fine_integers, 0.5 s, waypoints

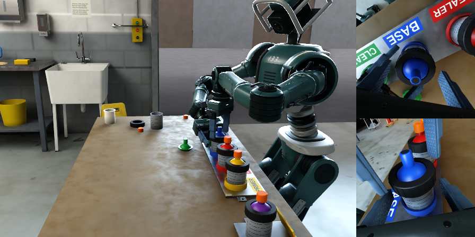R 333 136 52, -25 90 -34, 96 27 0, 82. L 332 149 97, 0 1 -100, 66 75 1, 84. Base. Camera 577 1263 490, -8 -95 -29, -100 8 1
33304,13583,5157,-12252,-16099,-8563,8214,33164,14920,9726,11072,29380,96,8427,0,0,0

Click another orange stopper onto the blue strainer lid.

34089,5561,7464,-15208,-16502,-8529,8214,37956,9373,10547,2475,32093,49,3920,29,14,1
